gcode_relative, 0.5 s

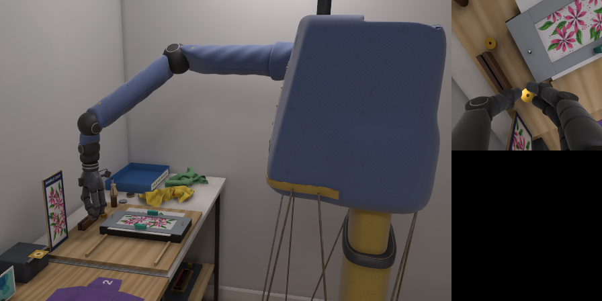R 876 -24 103, 0 1 -100, -90 43 0, 12, tips 0 -20 177, 15 8 177, -15 21 178. Base. Camera -33 1207 778, 28 -92 -27, -95 -30 2

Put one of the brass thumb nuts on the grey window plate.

G91 G1 X-11.4 Y-17.8 Z4.3 A0.0 B-0.4 C50.1 S0.0
M100 (thumb) 0.0 2.0 -1.3
M100 (index) 0.0 -1.5 -0.8
M100 (middle) 0.0 -3.9 -1.1
